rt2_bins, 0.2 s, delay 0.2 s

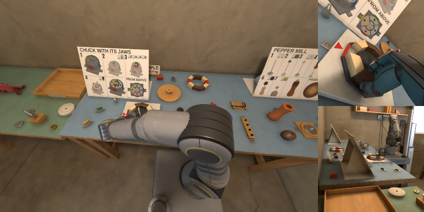R 282 322 897, 11 -3 -99, 95 -31 11, 19, tips 13 23 104, 18 55 105, 4 55 105. Base. Camera 12 166 1430, 59 5 -81, 8 -100 0

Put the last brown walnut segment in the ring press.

0 130 127 126 131 140 128 241 128 128 128 128 128 128 128 128 128 128 128 128
